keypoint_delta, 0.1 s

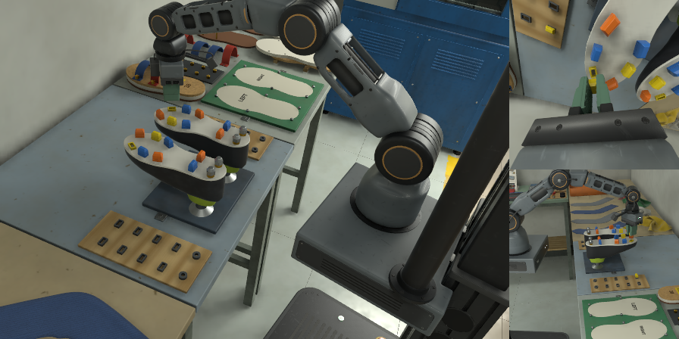R -144 633 1003, 1 100 -1, 21 -1 -98, 11. Base. Camera 830, 7 65 76, 99 -10 0

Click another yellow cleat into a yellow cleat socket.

R500505500503500491498500512 B500500500
